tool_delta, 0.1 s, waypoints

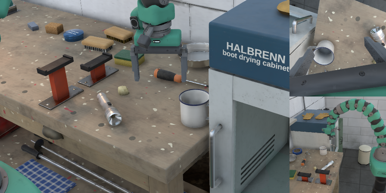R -5 580 1092, -1 100 -1, -99 -1 16, 110. Camera 769, -4 50 86, 100 8 0

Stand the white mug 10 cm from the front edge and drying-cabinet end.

R443456522500499482500
